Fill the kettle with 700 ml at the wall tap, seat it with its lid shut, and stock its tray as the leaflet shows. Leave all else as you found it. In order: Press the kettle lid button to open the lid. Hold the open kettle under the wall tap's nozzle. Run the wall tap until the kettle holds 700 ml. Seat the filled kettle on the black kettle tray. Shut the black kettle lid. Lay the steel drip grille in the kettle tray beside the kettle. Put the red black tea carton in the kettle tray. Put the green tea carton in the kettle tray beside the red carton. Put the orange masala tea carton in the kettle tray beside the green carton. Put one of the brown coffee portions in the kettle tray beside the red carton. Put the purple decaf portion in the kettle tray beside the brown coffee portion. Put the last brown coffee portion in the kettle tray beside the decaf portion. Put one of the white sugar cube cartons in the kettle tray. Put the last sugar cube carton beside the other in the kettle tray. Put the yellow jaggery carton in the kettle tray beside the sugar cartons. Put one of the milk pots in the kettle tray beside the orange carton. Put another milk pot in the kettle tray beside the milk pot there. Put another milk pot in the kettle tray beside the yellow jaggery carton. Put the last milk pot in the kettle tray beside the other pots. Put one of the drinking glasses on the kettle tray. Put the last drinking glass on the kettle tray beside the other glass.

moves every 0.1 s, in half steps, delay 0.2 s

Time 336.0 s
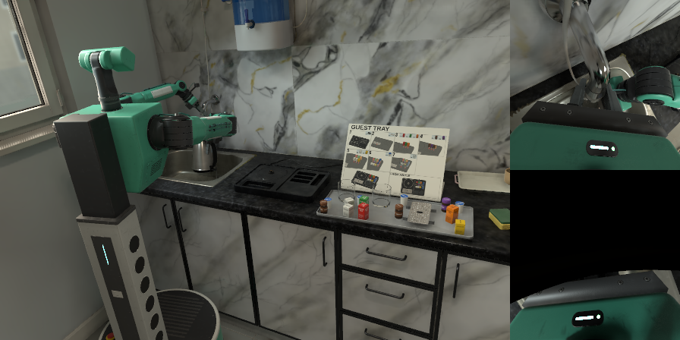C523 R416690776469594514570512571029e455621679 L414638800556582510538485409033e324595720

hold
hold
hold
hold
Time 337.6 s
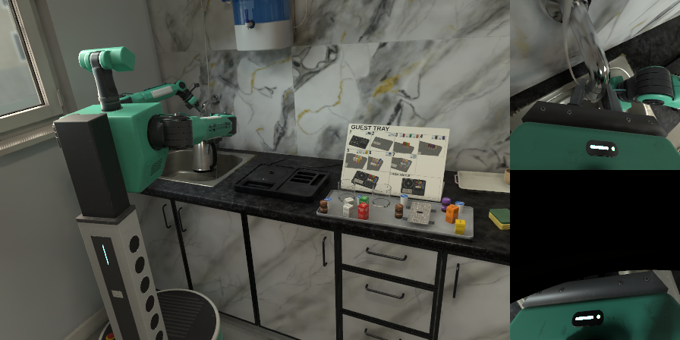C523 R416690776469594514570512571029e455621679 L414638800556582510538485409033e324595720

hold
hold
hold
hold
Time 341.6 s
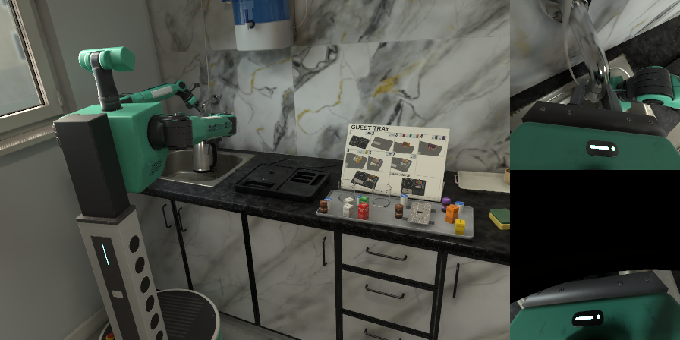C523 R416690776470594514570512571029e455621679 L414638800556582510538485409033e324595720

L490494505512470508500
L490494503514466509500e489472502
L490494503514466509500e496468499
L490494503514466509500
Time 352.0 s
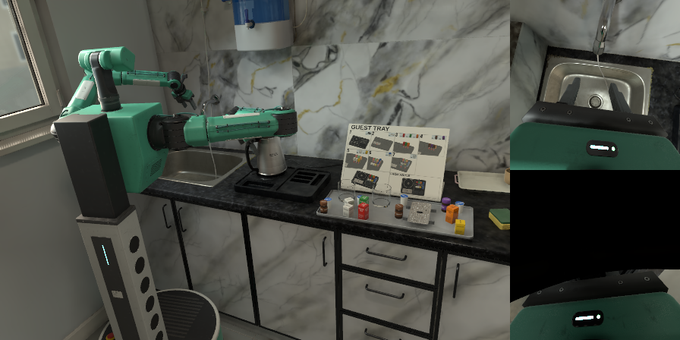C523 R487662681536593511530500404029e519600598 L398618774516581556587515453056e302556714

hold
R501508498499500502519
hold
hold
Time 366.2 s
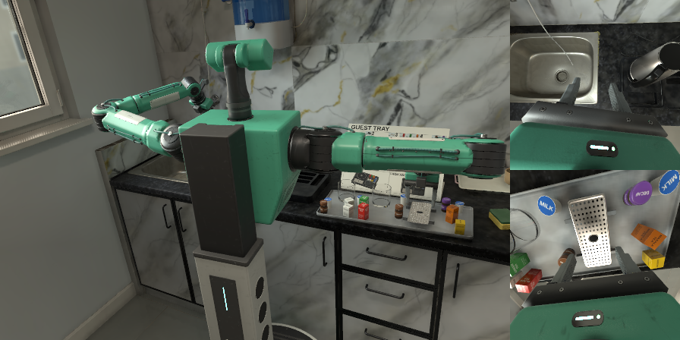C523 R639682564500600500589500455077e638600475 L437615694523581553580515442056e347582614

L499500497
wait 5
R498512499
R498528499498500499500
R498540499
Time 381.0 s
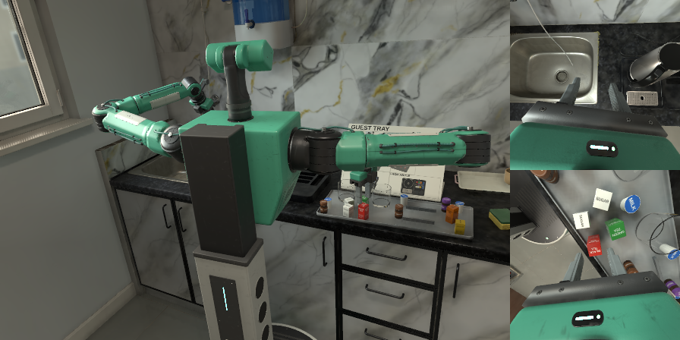C523 R588677572501600500574500567046e643603499 L438615694523581553580515442056e348583614

R499534497
R501530498
R501522498
R498512499
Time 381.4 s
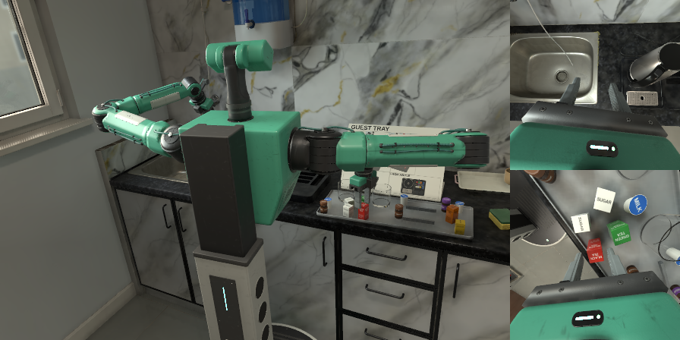C523 R588683572499600500575500566046e643605500 L438615694523581553580515442056e348583614

hold
hold
R501498498500500500480
hold
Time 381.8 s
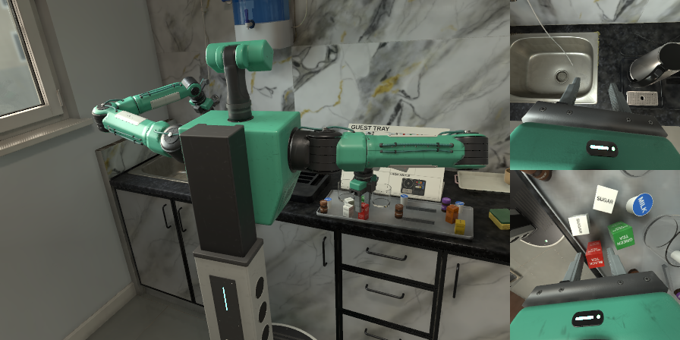C523 R588687572499600500575500566046e643606501 L438615694523581553580515442056e348583614

hold
hold
R499498497500500500497
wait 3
R501476498
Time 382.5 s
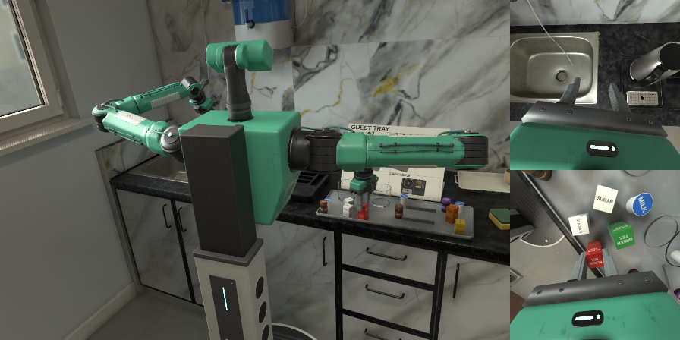C523 R588687572499600500575500566028e643606501 L438615694523581553580515442056e348583614

R501450498
R497420503
R493402513500498500500
R481412542500496500500
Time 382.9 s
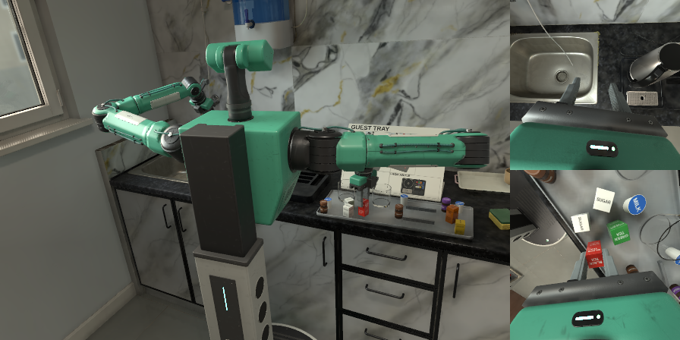C523 R588680572499600500575500566028e643605500 L438615694523581553580515442056e348583614

R466438571500492500500
R456468593500490500500e495488626
R453488602500490500500e486494633
R452496604500492500500e479498630
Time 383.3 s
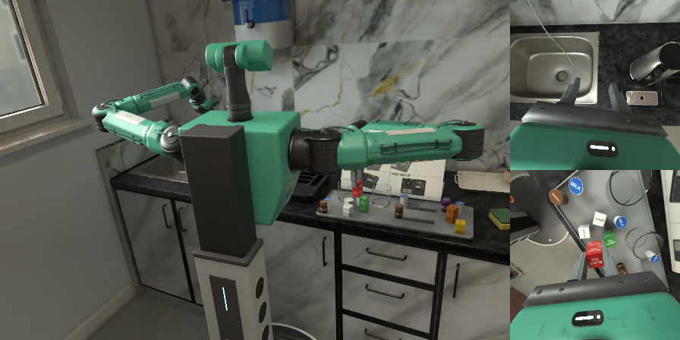C523 R584665580499600500573500569028e643601509 L437615694523581553580515442056e348583614

R451498601500492500500e470500625
R451496601502490501500
R453496602502490501500
R453496602502490501500
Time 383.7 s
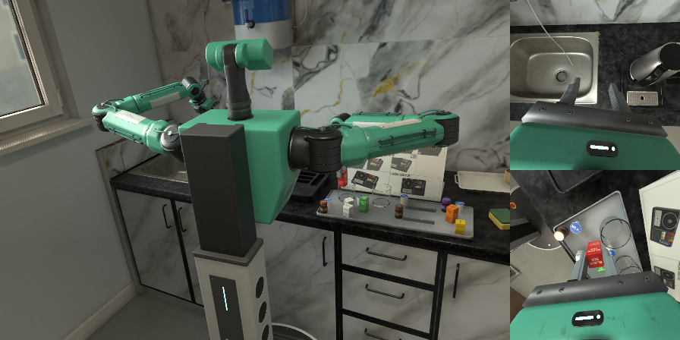C523 R573664605500600499567501574028e639600536 L438616694523581553580515442056e348582614

R453496602502490501500
R453498602503490499500
R455498601501490498500
R455496601500490500500e432496588
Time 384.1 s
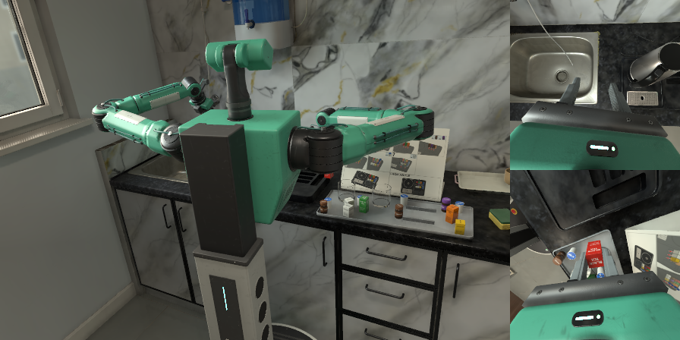C523 R563663627499600500562501579028e629601558 L437616694523581553580515442056e347582614

R455496601502490501500
R455496603502490501500
R455498601502490501500
R455496603503490499500
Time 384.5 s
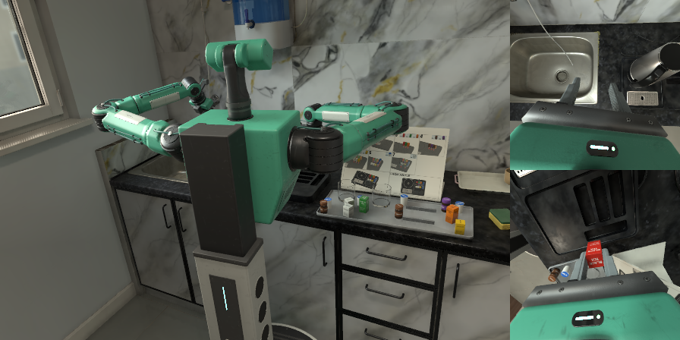C523 R553663649500600499556501583028e615600576 L437616694523581553580515442056e347582614

R455502601503492499500
R461524590503492499500
R470546572502492501500e415522548
R485556541
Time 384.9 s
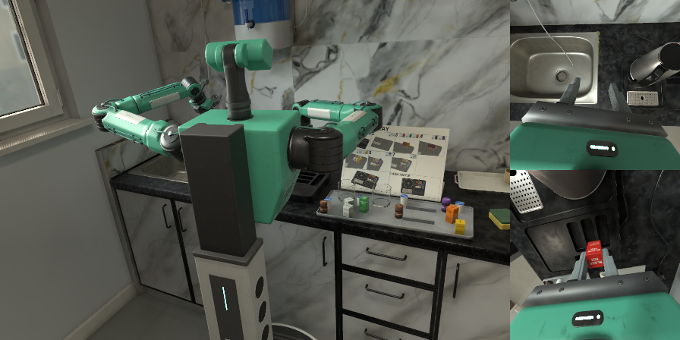C523 R543663670500600499550501586028e597602591 L437616694523581553580515442056e347582614

R497552514
R505534498
R506512496
hold
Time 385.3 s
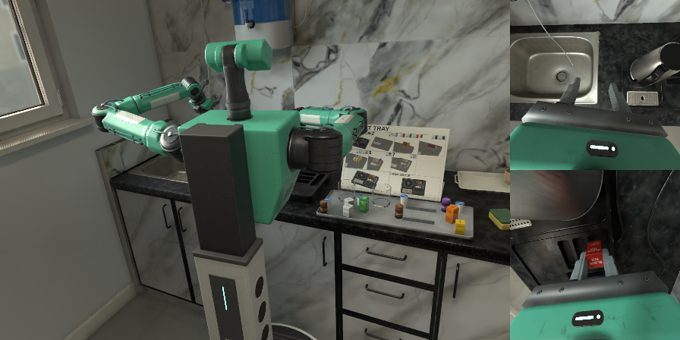C523 R540673678500600499548501588028e585607597 L437616695523581553580515442056e348583614

hold
hold
hold
R504498495
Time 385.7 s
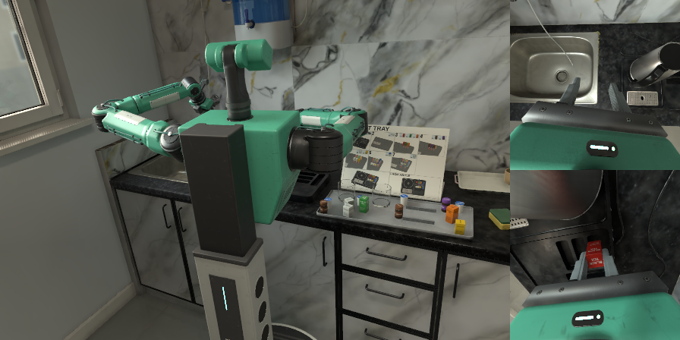C523 R540675678500600500548500588028e586608597 L437615694523581553580515442056e347583614

hold
hold
hold
hold
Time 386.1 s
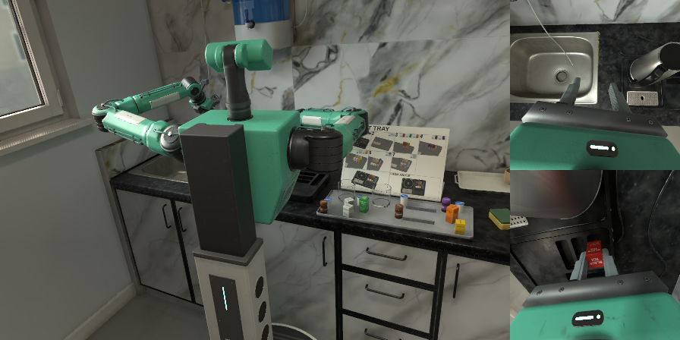C523 R541675678500600500548500588028e586608597 L437616694523581553580515442056e347583614

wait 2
R501502498
R499508497
R497512497
R499512497
R499510497
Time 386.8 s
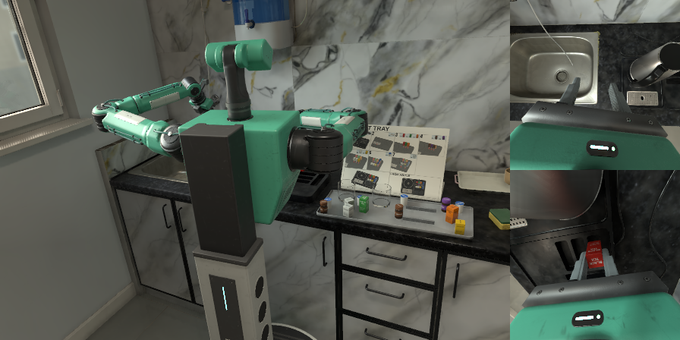C523 R540677678500600500548500588028e586608597 L437616694523581553580515442056e347583614

R499512497
R499514497
R499518497
R499522497
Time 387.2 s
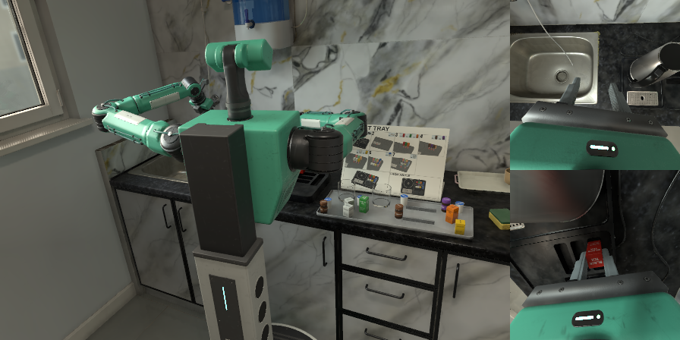C523 R540679678500600500548500588028e585610597 L437616694523581553580515442056e347583614

R499526497
R498522499
R498516499
R499508497
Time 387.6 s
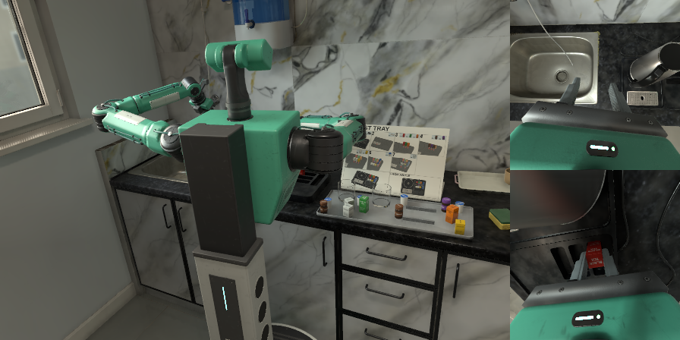C523 R539684678500600500548500588028e584613597 L437616694523581553580515442056e347583614

R501502496
hold
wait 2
R501500496500500500505
hold
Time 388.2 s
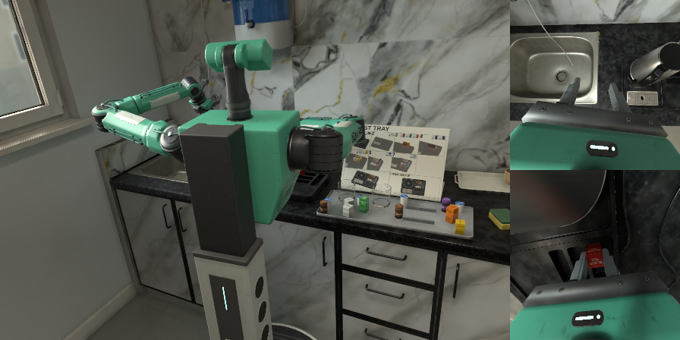C523 R539686678500600500548500588028e583614597 L437616694523581553580515442056e347583614

hold
hold
R501484498
R501462498
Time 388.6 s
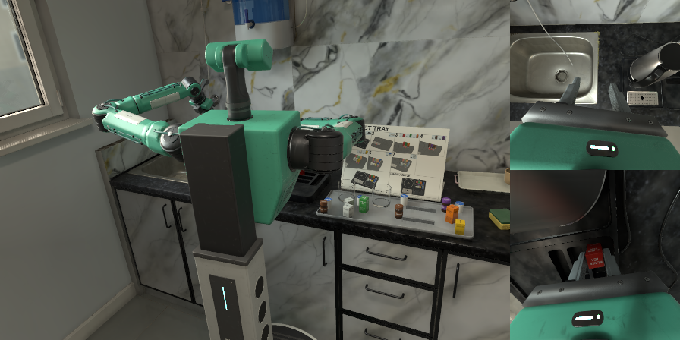C523 R539687678500600500548500588033e583615597 L437616694523581553580515442056e348583614

R507440486500502500500e515466499
R519426464e544454484
R537434439500502500500
R550464414500504500500
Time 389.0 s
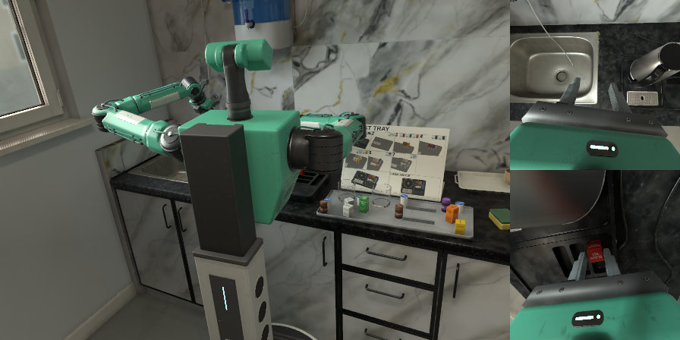C523 R539680677500600500548500588033e585611597 L437616695523581553580515442056e347582614

R557488399500504500513
R560498396500504500500
R560500396500506500500e583498428
R559502396e579496422
